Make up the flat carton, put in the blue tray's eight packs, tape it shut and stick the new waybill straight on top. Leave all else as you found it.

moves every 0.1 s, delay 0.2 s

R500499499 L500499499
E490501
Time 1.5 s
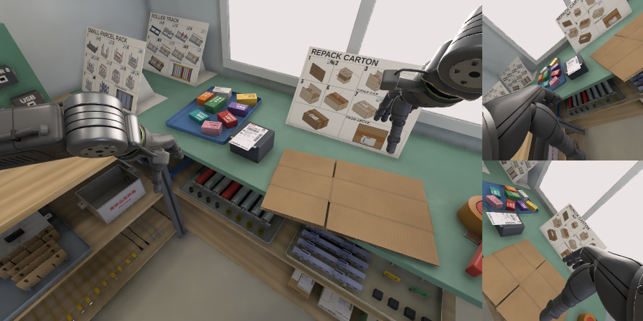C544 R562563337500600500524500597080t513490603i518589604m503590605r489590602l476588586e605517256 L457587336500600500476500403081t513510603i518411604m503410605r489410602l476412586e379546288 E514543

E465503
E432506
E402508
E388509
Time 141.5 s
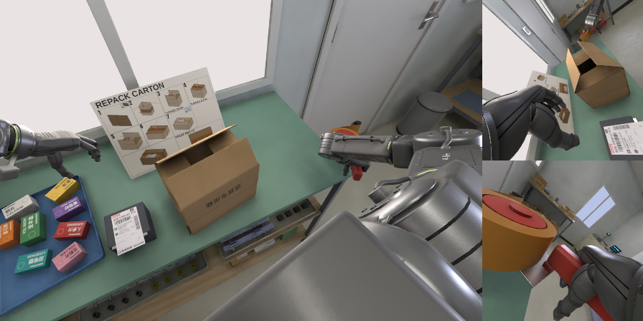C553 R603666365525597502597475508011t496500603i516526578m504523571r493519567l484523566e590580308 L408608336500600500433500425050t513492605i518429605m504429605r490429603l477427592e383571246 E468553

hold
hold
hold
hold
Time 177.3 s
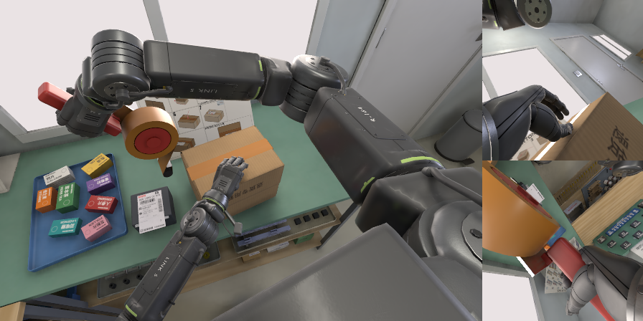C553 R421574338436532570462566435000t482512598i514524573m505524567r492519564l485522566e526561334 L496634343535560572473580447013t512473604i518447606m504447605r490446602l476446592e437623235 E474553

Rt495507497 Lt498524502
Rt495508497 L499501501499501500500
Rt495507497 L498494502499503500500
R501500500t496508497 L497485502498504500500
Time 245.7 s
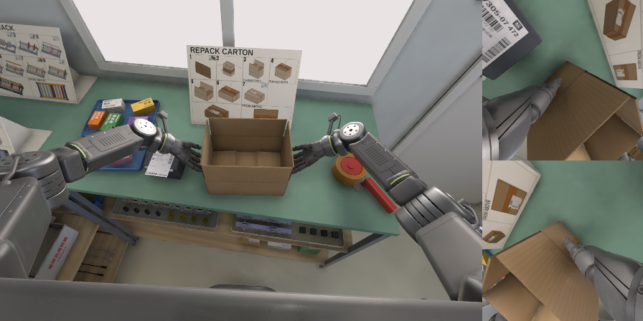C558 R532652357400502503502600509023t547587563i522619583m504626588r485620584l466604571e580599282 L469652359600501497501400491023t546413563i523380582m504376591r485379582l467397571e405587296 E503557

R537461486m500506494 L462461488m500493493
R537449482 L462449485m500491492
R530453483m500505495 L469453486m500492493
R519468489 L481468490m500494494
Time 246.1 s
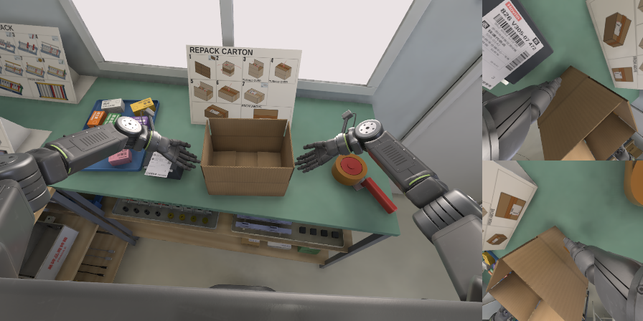C558 R541646354400500503501600509023t547587563i522621581m504624590r485622582l466604571e588596278 L459646357600500497499400491020t546413563i523379581m503381595r485379582l467397571e397584292 E503557

hold
hold
Lm500501500
R500499499
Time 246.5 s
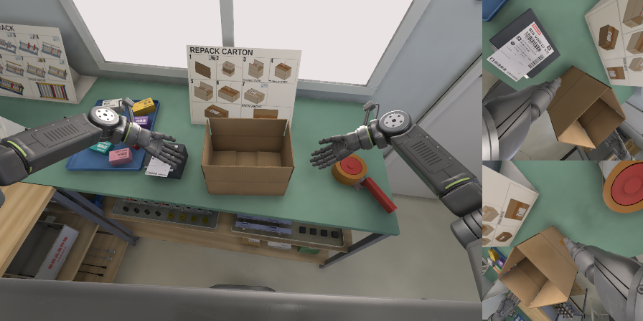C557 R549634351400500503501600509025t547587563i522621581m504629585r485622582l466604571e597592273 L451634355600500497500400491024t546413563i523379581m503373588r485379582l467397571e388577288 E503557

Lm500501500 E503500
Lm500496495 E521496
L500499498 E550490
E577485
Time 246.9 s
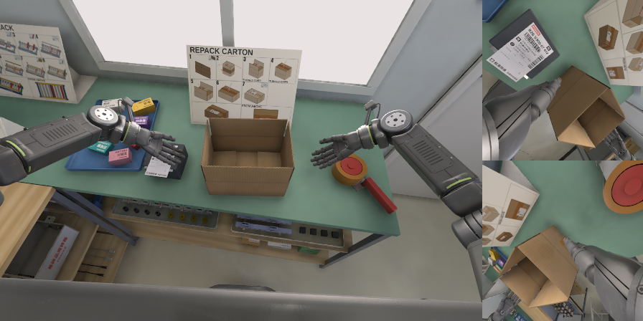C558 R549634351400500503500600509025t547587563i522621581m504629585r485622582l466604571e597592272 L451634354600499497499400491023t546413563i523379581m503376592r485379582l467397571e388577287 E503557

E589483
E578485
E551490
hold
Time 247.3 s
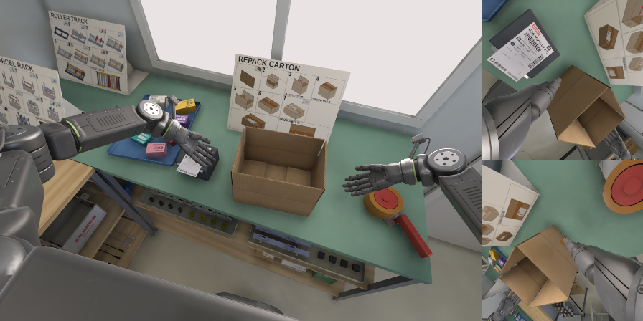C555 R576635333404500527502600509025t547587563i522621581m504629585r485622582l466604571e604593245 L482635361596499472497400492024t546413563i523379581m503374589r485379582l467397571e405577311 E517555

hold
hold
hold
hold
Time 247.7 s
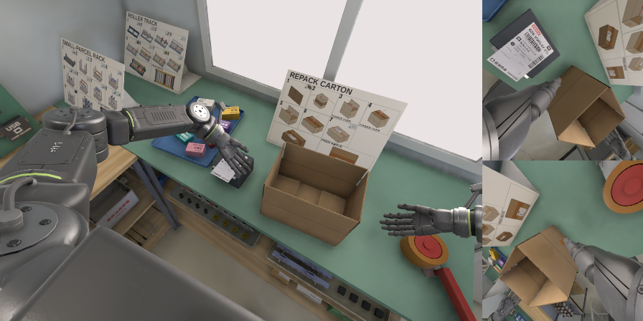C553 R592635316410500544504600508025t547587563i522621581m504629585r485622582l466604571e604594225 L505635360590499456495400492024t546413563i523379581m503374589r485379582l467397571e420578325 E527553

hold
Lt501500500
Lt515511505i499502502m500497496
Lt525537518i497505505m500500499r501502502l501500500
Lt515567530i496509507m500510502r503506504l503499499
Lt482587530i496508506m500518504r504508505l506498499
Lt445586512m500516502r504508504l506498498
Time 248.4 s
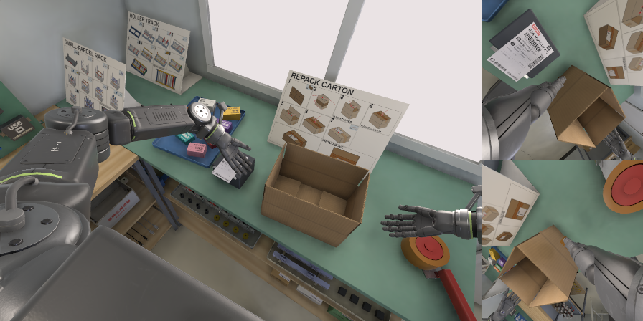C553 R593635316410500544504600508025t547587563i522621581m504629585r485622582l466604571e604594225 L505636360590499456495400492040t565432573i521383585m503375590r485380583l467397571e420578326 E527553

Lt450558499m500504497r502504502
Lt468531490m500499497r501502501
Lt488512493
Lt498505495
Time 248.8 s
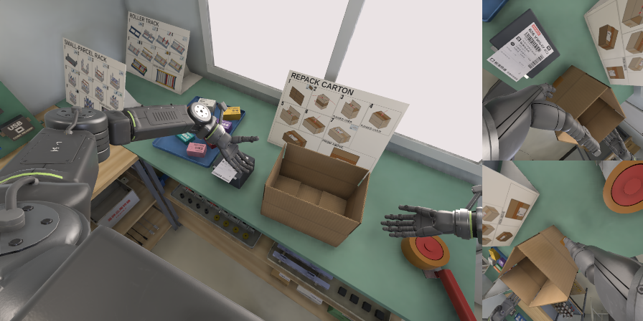C553 R593635316410500544504600508025t547587563i522621581m504629585r485622582l466604571e604594225 L505636360590499456495400492081t525520597i518389589m504391593r489388587l473395570e420578325 E527553

Lt496501498
L499494499t496500499
L499476499t498500500
L499457499e487477503
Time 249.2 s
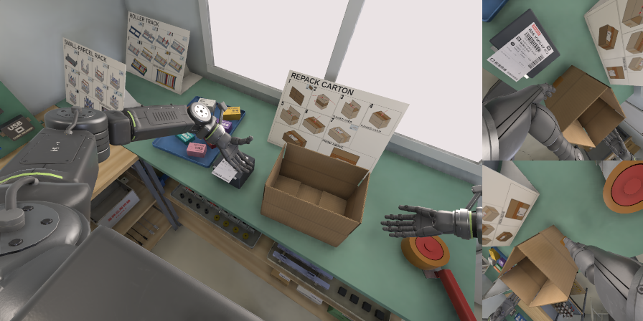C553 R593635316410500544504600508025t547587563i522621581m504629585r485622582l466604571e604594225 L505636360590499456495400492081t515532589i518389589m504389591r490389588l474396571e420578325 E527553

L499443499e484470503
L499444498
L500460498t499500500
L500478498l500499499
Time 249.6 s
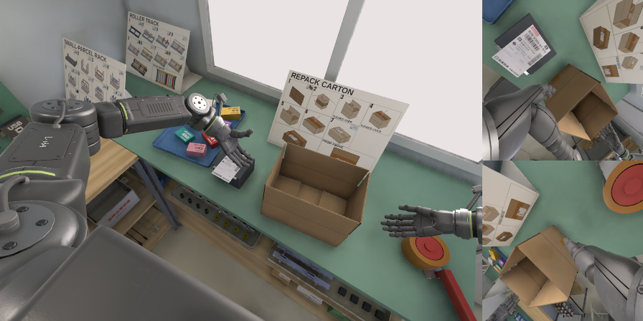C553 R593635316410500544504600508025t547587563i522621581m504629585r485622582l466604571e604594225 L505626360590500456496400492081t513531589i518389589m504389591r490389588l474395571e416572326 E527553

hold
hold
hold
hold
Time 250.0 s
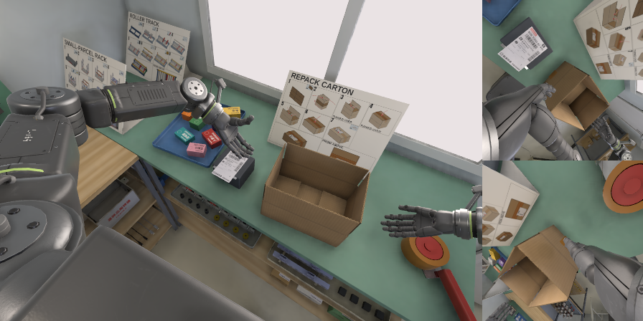C553 R593635316410500544504600508025t547587563i522621581m504629585r485622582l466604571e604594225 L505616360590500456496400492081t512531590i518389589m504389591r490389588l474395570e413568326 E527553

L499499499 B500503494
B500509482
B500518465
L498500500 B500527450
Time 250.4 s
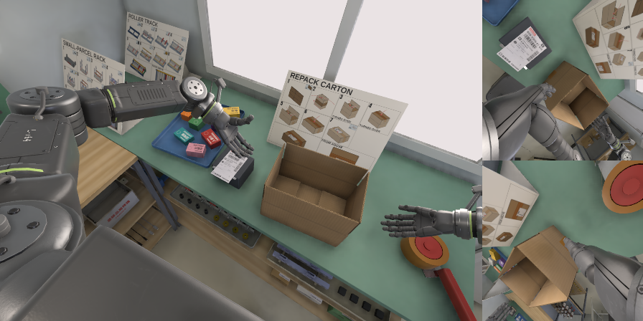C553 R593636316410500544504600508025t547587563i522621581m504629585r485622582l466604571e604594225 L505615360590499456496400492081t512531590i518389589m504389591r490389588l474395570e413568326 E527553

B500533438
B501537430
B501539426
B501539427
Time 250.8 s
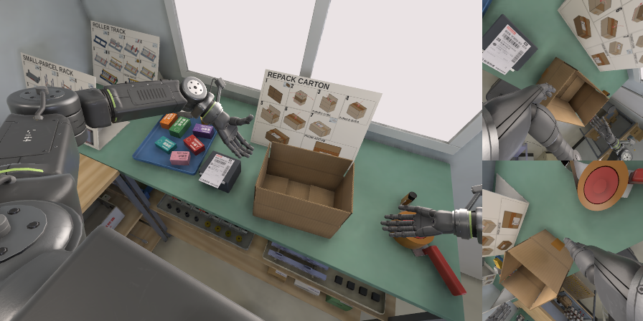C553 R593635316410500544504600508025t547587563i522621581m504629585r485622582l466604571e606594227 L505616360590499456495400492081t512531590i518389589m504389591r490389588l474395570e412568323 E527553

B501535433
B501530443
B500523455
B500515471
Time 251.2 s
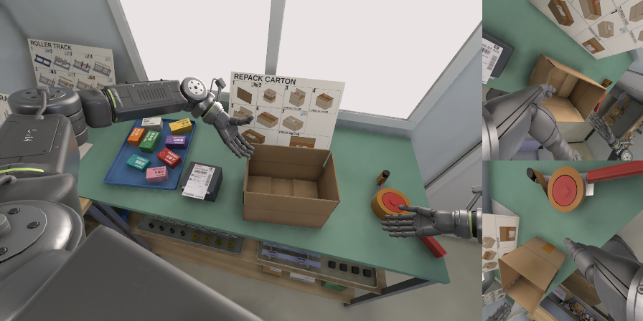C553 R593635316410500544504600508025t547587563i522621581m504629585r485622582l466604571e606594227 L505616360590499456495400493081t512531590i518389589m504389591r490389588l474395570e413568324 E527553

B499507486
B498505489
B494510477
B491518460
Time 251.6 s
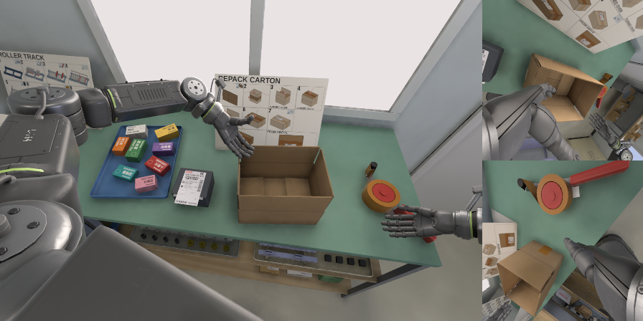C553 R593635316410500544504600508025t547587563i522621581m504629585r485622582l466604571e605594225 L505616360590499456495400493081t512531590i518389589m504389591r490389588l474395570e414568325 E527553

B488525446
B486529435
B484532428
B484534426
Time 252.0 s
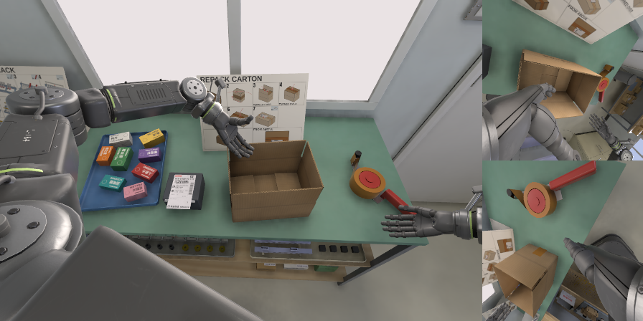C553 R592636316410500544504600508025t547587563i522621581m504629585r485622582l466604571e605594228 L504615360590500456496400492081t512531590i518389589m504389591r490389588l474395570e411568324 E527553

B485533428
B486530434
B488525444
B490519458
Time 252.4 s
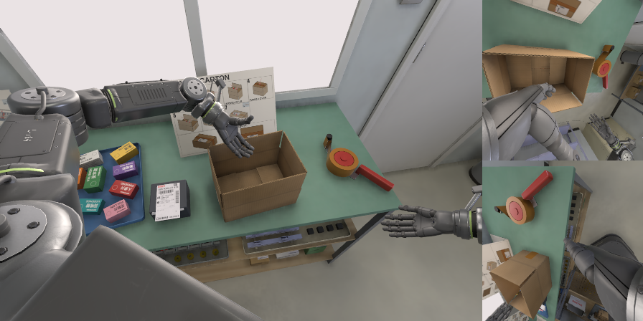C553 R593635316410500544504600508025t547587563i522621581m504629585r485622582l466604571e606594228 L505616360590499456495400492081t512531590i518389589m504389591r490389588l474395570e413568325 E527553

B494511474
B497505488
B496505487
B492510475
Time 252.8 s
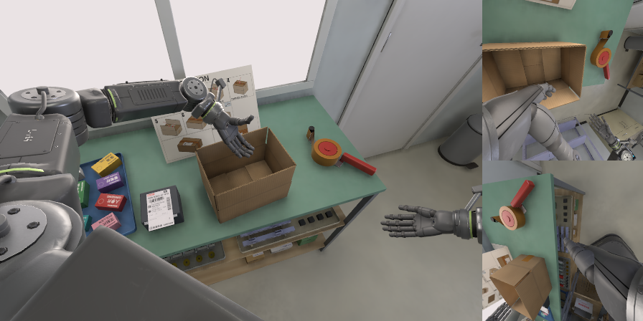C553 R593635316410500544504600508025t547587563i522621581m504629585r485622582l466604571e606594226 L505616360590499456495400492081t512531590i518389589m504389591r490389588l474395570e414568326 E527553

B487518458
B483524444
B479529434
B477531428
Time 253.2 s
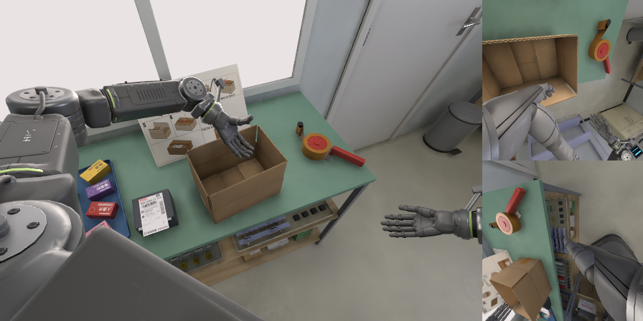C553 R592636316410500544504600508025t547587563i522621581m504629585r485622582l466604571e604593227 L504616360590500456496400492081t512531590i518389589m504389591r490389588l474395570e411567324 E527553

B477532427
B479531430
B481527437
B485522448
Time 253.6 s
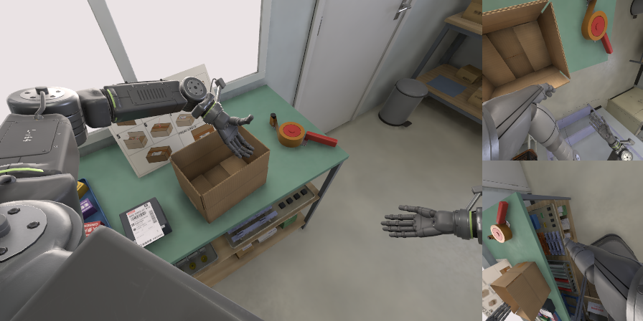C553 R593635316410500544504600508025t547587563i522621581m504629585r485622582l466604571e606594229 L505615360590499456495400492081t512531590i518389589m504389591r490389588l474395570e413568325 E527553

B489515463
B494508480
hold
hold
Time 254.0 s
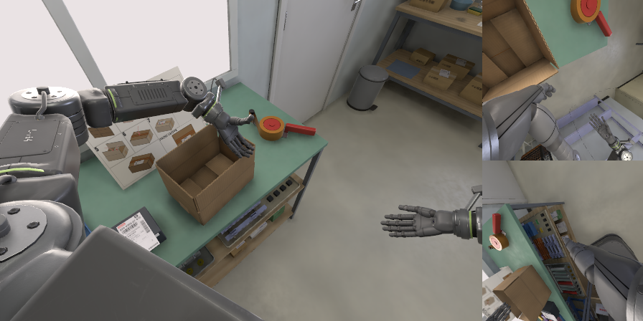C553 R593635316410500544504600508025t547587563i522621581m504629585r485622582l466604571e606594227 L505616360590499456495400492081t512531590i518389589m504389591r490389588l474395570e414568326 E527553

hold
hold
hold
hold
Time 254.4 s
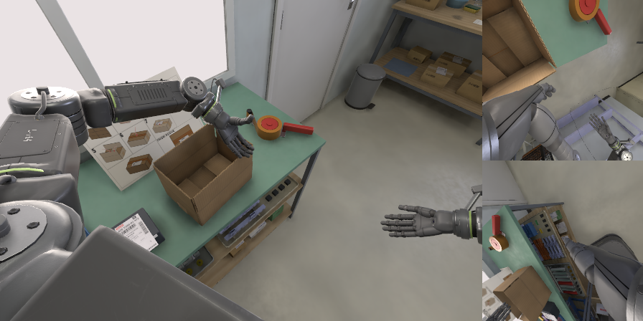C553 R593636316410500544504600508025t547587563i522621581m504629585r485622582l466604571e604594225 L505616360590499456496400493081t512531590i518389589m504389591r490389588l474395570e413568326 E527553

hold
hold
hold
E509501
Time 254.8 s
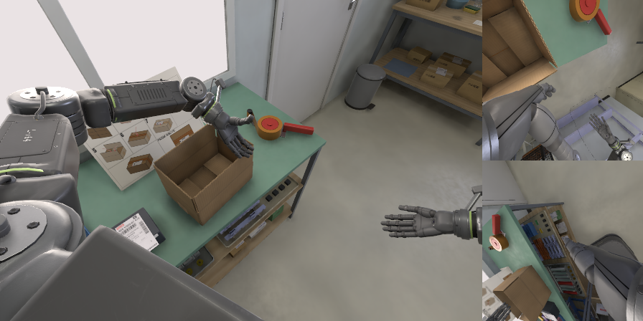C553 R593635316410500544504600508025t547587563i522621581m504629585r485622582l466604571e605594225 L505616360590499456495400492081t512531590i518389589m504389591r490389588l474395570e414568326 E527553

E533503
E567506
E601508
E624510
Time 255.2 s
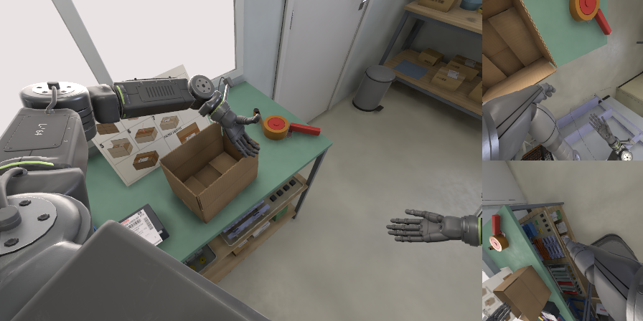C553 R598635310413500550504600508025t547587563i522621581m504629585r485622582l466604571e604593218 L513615359587499450495400493081t512531590i518389589m504389591r490389588l474395570e419568331 E531553

E632511
E623510
E597508
E561505
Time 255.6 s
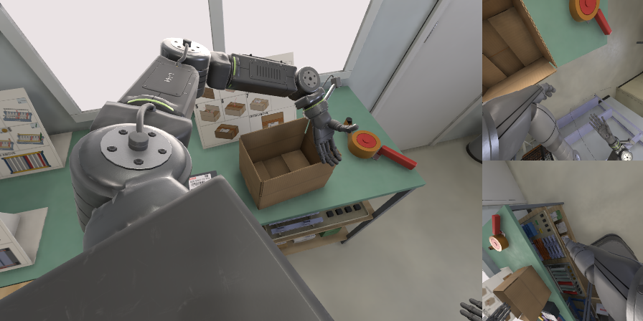C555 R622635252447500585508600505025t547587563i522621581m504629585r485622582l466604571e584593169 L571615336553499415492400496081t512531590i518389589m504389591r490389588l474395570e475567355 E559555

hold
hold
hold
hold
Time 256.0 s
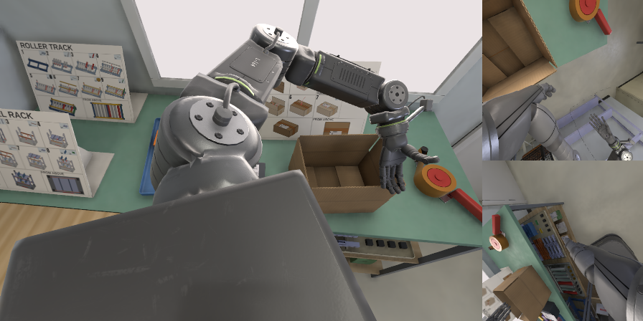C557 R623634218471500596509600503025t547587563i522621581m504629585r485622582l466604571e563592147 L596614312528499404491400498081t512531590i518389589m504389591r490389588l474395570e508566356 E574557

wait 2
R496500494495496486500 L478499515496496493500t501497502i500503503m500503503r500504503l501503503
R493500489490492471500 L458498530492493487500t501492506i500509507m500508507r500509507l502507508
R490499485486489459500 L439499544490490483500t501489508i500513509m500512509r500513509l502509510
R488496484485488456500 L434498547490489483500t500491507i500513509m500513509r500512509l501508508
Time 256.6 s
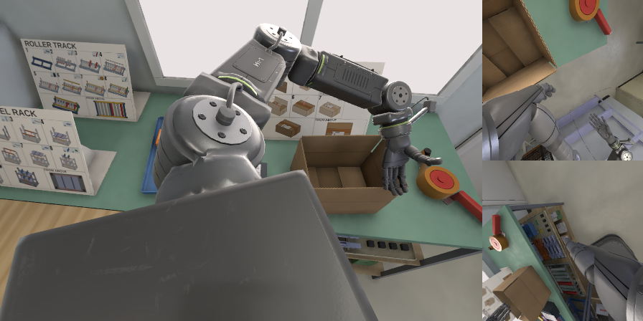C557 R622634217472501596511599502025t547587563i522621582m504629585r485622582l466604571e562592146 L595614312528498404490400499081t512531590i518390590m504390591r490389588l474395570e508567356 E575557

R490495486487489461500 L441499542493491487500t500494505i500512508m500513508r500512508l501510509
R493495488490490468500 L454501534495493491500t500496502i500511506m500513505r500512506l501510508
R497495490492491474500 L464502528497495494500t500495502i500513505m500513503r500514503l501510506
R497496490493492477500 L468503524498496495500t500494503i500512503m500512501r500513501l500510506
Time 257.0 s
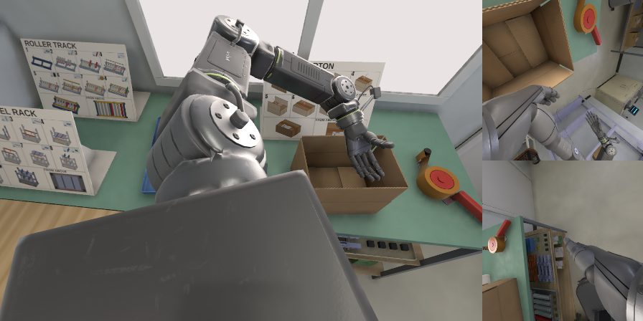C557 R620635212467531589553584490025t547587563i522621582m504629585r485622582l466604571e557589136 L578614326537483409473404507081t513520598i518404600m504404602r490403599l476406581e487564360 E575557

R497493489493493478500 L467503524499496496500t500492504m500506500r500510500l500505503
R496491489493492477500 L464503525501496497500t500493503i500506500m500505500r500505500l500504502
R496488489493492476500 L462503526502496499500t500491503i500504500m500504500
R497488488493491475500 L462504526503496500500t500489502l500502501
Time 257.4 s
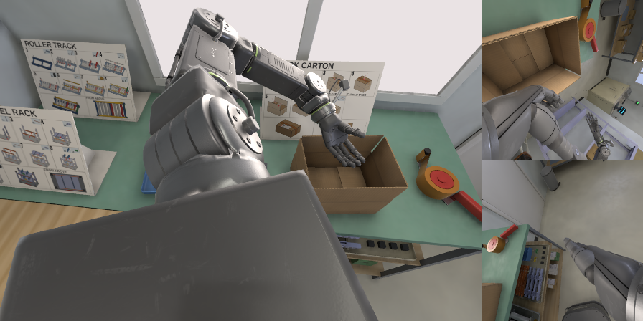C557 R619634208470547583575566489025t547587563i522621582m504629585r485622582l466604571e553585130 L566614335541478411467406508081t513514602i518418605m504419605r490420602l477419589e477562361 E575557

R498487487494491474500 L462506526504497501500
R500485487494490474500 L462507527506497502500e472500493
R500483486494490473500 L461507527507498503500t500499500e466510488
R501479482492488469500 L454509532511497506500t500494500i500505500m500502500e458520482
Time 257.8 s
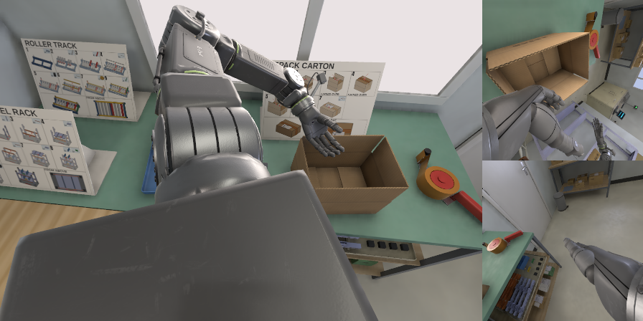C557 R619631205478561576590542493025t547587563i522621582m504629585r485622582l466604571e550581125 L556616343544480413466406504067t513502605i518422605m504422605r490421602l477421590e469560360 E575557

R502475478490486463500 L445512538516497509500t500499499i500501500m499500500e454525477
R504472474489484458500 L438517543521497512500t500495500i500503500m500502500e455526473
R505474472487483456500 L435521546525497515500t500502500i500497500m500499500e461520475
R505479470486482456500 L436523546528497518500e468513478
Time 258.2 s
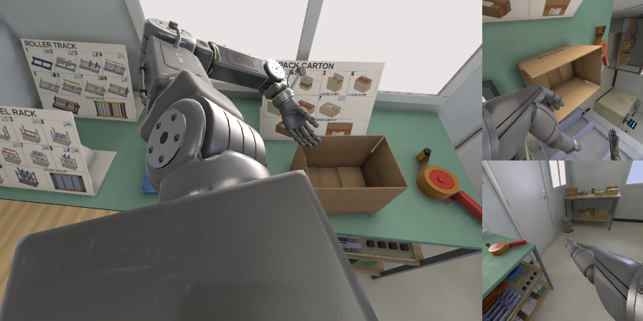C557 R620626199491573568599510502025t547587563i522621582m504629585r485622582l466604571e545575120 L543619353547492412470405493060t513497605i518425605m504423605r490421602l477421590e457565355 E575557

R505485470484482456500 L438525545530497520500e472505481
R504492470482481456500 L439527544532497521500e475505482
R503497470481481457500 L440528543533498522500e477509480
R502501473483484463500 L440529543534497522500e480515479
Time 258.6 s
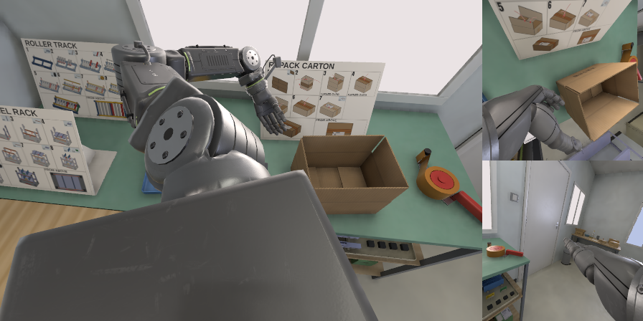C557 R623618190517581556591465523025t547587563i522621582m504629585r485622582l466604571e541567114 L524627368549525416487407465064t513499605i518422605m503423605r490421602l477421590e446570348 E575557

R501503477486488471500 L441531542534497522500e482519477
R501503485491492481500 L442533542533495521500e485521477
L443534542533494521500e489524478
L444535543530493519500e494529478
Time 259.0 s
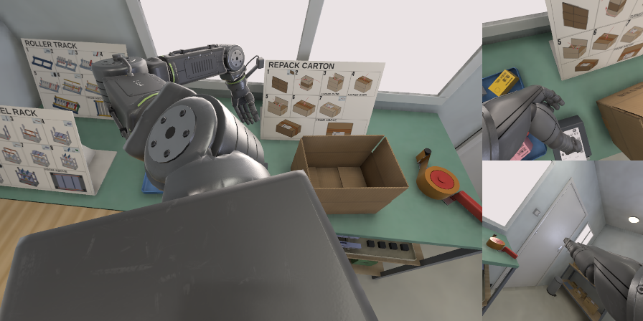C557 R624618181542578546563439547025t547587563i522621582m504629585r485622582l466604571e536568113 L505637383541563434508425434064t513499605i518422605m503422605r490421602l477421590e439573342 E575557

L445536543528491519500e499531479
L445537543525490517500
L446537544522488516500
R499500499 L446538545519486514500
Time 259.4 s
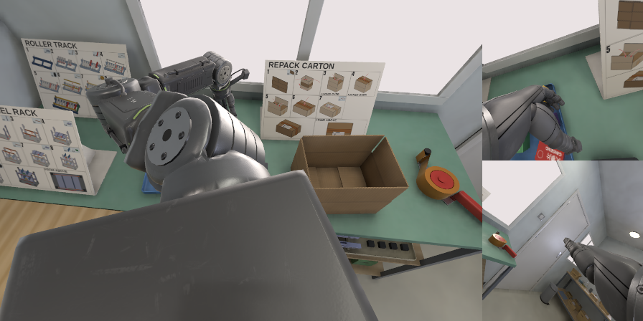C557 R625618179547576544556436552025t547587563i522621582m504629585r485622582l466604571e535569113 L486648398528588461526454415064t513499605i518422605m503422605r490421602l477421590e437581336 E575557

L447537545516485513500
L458529536512487510500
L475518521
L490508509
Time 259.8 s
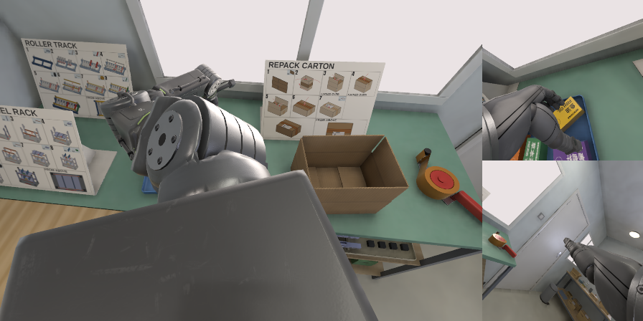C557 R625618179547577544556436552025t547587563i522621582m504629585r485622582l466604571e535569113 L469660414518597484544478413064t513499605i518422605m503422605r490421602l477421590e441587335 E575557

hold
hold
hold
hold
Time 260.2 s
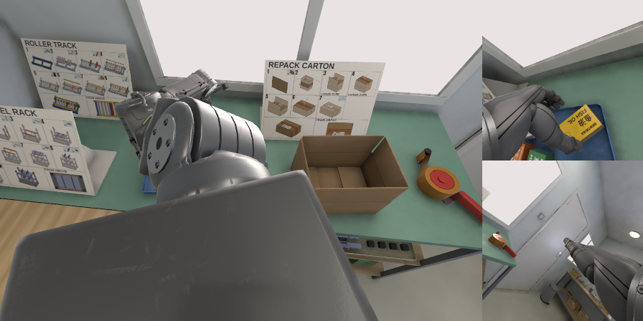C557 R625618179547577544556436552025t547587563i522621582m504629585r485622582l466604571e535569113 L462665419513599491551486415064t513499605i518422605m503422605r490421602l477421590e445589337 E575557

hold
R500500500 L501501500
R500500501 L501501500
hold
R500500500
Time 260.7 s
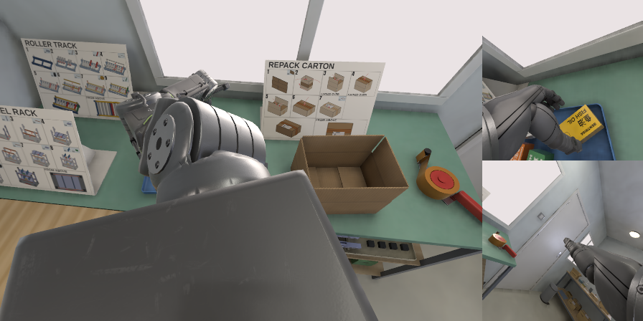C557 R625618179547577544556436552025t547587563i522621582m504629585r485622582l466604571e535569113 L463665419513599492551486415064t513499605i518422605m503422605r490421602l477421590e445589337 E575557

hold
hold
L500508499
L500516498
L500523497
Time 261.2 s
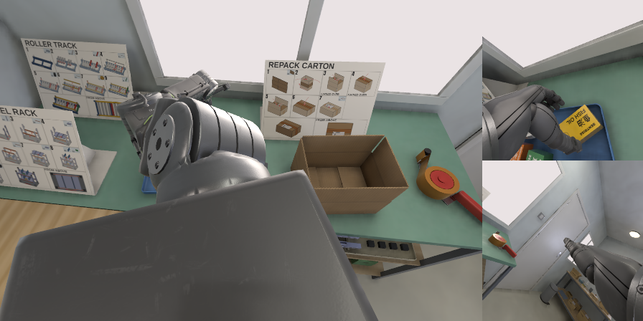C557 R625618180547577544556436552025t547587563i522621582m504629585r485622582l466604571e535569113 L463665420513599492551486415064t513499605i518422605m503422605r490421602l477421590e446589337 E575557

L500525497
L500526498
L500527499
L500528499
